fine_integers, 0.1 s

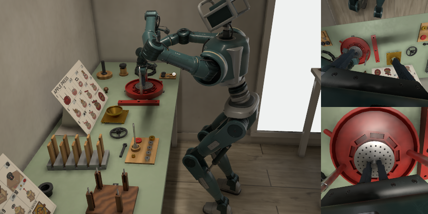R 550 24 60, 0 0 -100, -35 94 0, 17. L 399 152 330, 0 0 -100, 0 100 0, 110. Base. Camera -407 1638 973, 40 -77 -51, -90 -44 -4
54989,2433,6045,-5530,30914,-22,1733,39868,15191,33035,-29,31392,75,11000,0,0,0

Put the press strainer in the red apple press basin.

54984,2429,5345,-5536,30864,16,149,39850,15185,33046,-27,31389,77,11000,-22,7,1
